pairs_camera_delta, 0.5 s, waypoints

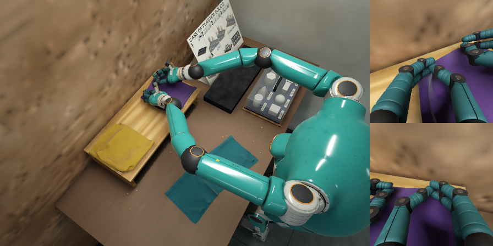R -144 -228 1258, -83 3 55, 30 -82 49, 0, tips 0 -4 144, 12 5 146, -12 4 146. L -179 -147 1215, -56 -32 77, 81 -42 41, 0, tips 0 2 146, 12 -1 147, -12 -8 148. Base. Camera 1121, -4 -51 -86

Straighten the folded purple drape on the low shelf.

R: position x=-9 y=-1 z=+7 rotation rx=-1.1 ry=+2.6 rz=-2.8 grip=+1 thumb thumb_x=+0 thumb_y=+1 thumb_z=+0 index index_x=+0 index_y=-1 index_z=+0 middle middle_x=+0 middle_y=-1 middle_z=+0 | L: position x=-2 y=-4 z=+4 rotation rx=-2.2 ry=+3.4 rz=-0.9 grip=+1 thumb thumb_x=+0 thumb_y=-13 thumb_z=-6 index index_x=+0 index_y=+10 index_z=-5 middle middle_x=+0 middle_y=+13 middle_z=-5 | base forward=+0 left=+0 turn_left=+0.0
